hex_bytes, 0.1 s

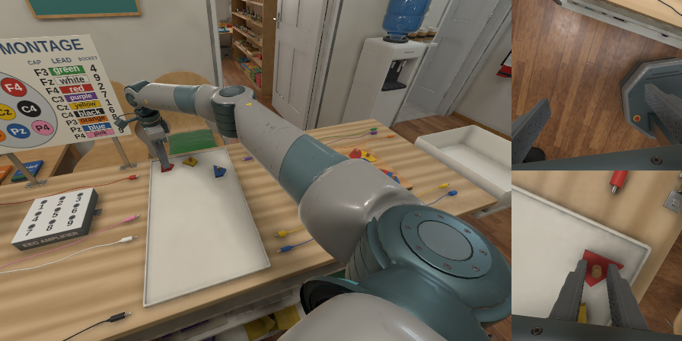R -339 522 643, 0 100 0, -55 0 83, 28. L -527 325 -136, 0 100 0, 71 0 71, 128. Base. Head -45 41. Camera 553, 0 66 75, 100 0 0

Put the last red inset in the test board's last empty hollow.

800800800800800800F28800800800800800800000800800800800800
